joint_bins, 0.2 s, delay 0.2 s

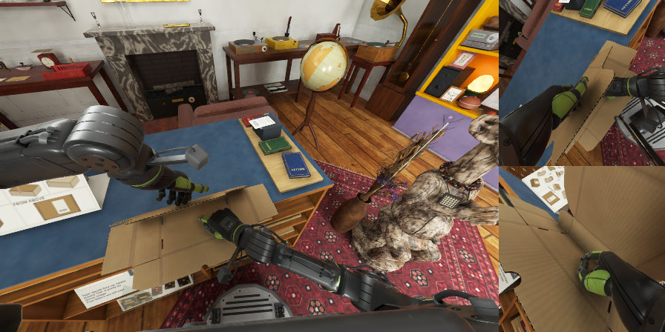R joints 14 19 -63 119 -2 -50 29, 341 99 824, 26 32 -91, 64 65 42, 0, tips 33 79 94, 29 109 122, 5 40 64, -10 38 59, -22 37 55. L joints 94 48 -73 138 94 -100 84, 288 142 1043, -41 4 -91, -91 8 42, 0, tips 65 -95 80, 22 -68 99, 5 -71 104, -12 -66 99, -30 -58 85. Torso joints 419. Base. Head -4 47. Camera 100 -4 1393, 68 -5 -73, -7 -100 0

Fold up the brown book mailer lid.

128 128 128 128 128 128 128 0 128 128 128 128 129 127 128 128 128 128 128 128 128 128 128 123 127 124 129 124 130 127 0 128 128 128 128 128 128 128 128 128 128 128 128 128 128 128 128 128 128 128 128 128
